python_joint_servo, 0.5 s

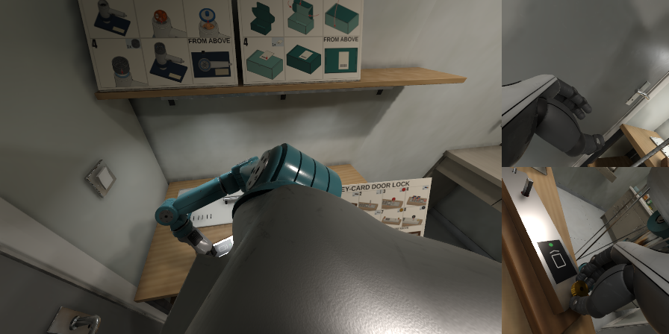R joints 28 48 -54 90 82 -95 -127, 267 -295 911, 0 0 -100, -93 37 0, 22, tips 15 28 125, 24 65 125, 6 65 125. L joints -41 -5 43 87 115 -83 -42, 117 267 950, 34 -92 -18, -94 -35 -1, 38, tips 15 -20 124, 21 -74 125, 4 -74 125. Torso joints 490. Base. Head -76 40. Camera 44 -82 1556, 19 -74 -65, -97 -25 0
right.servo_j([0.484, 0.842, -0.947, 1.575, 1.425, -1.665, -2.208])
right.gripper.move(0.022)
right.move_thumb(0.015, 0.028, 0.125)
right.move_index(0.024, 0.065, 0.125)
right.move_middle(0.006, 0.065, 0.125)
left.servo_j([-0.708, -0.094, 0.742, 1.511, 2.003, -1.454, -0.728])
left.gripper.move(0.038)
left.move_thumb(0.015, -0.020, 0.124)
left.move_index(0.021, -0.074, 0.125)
left.move_middle(0.004, -0.074, 0.125)
torso.move(0.490)
base.move(0.000, 0.000, 0.000)
head.move(-1.321, 0.707)

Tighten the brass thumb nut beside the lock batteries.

right.servo_j([0.156, 1.026, -0.676, 1.696, 1.624, -1.154, -1.646])
right.gripper.move(0.004)
right.move_thumb(0.016, 0.037, 0.123)
right.move_index(0.023, 0.062, 0.124)
right.move_middle(0.006, 0.062, 0.124)
left.servo_j([-0.708, -0.093, 0.742, 1.510, 2.003, -1.455, -0.729])
left.gripper.move(0.039)
left.move_thumb(0.015, -0.019, 0.124)
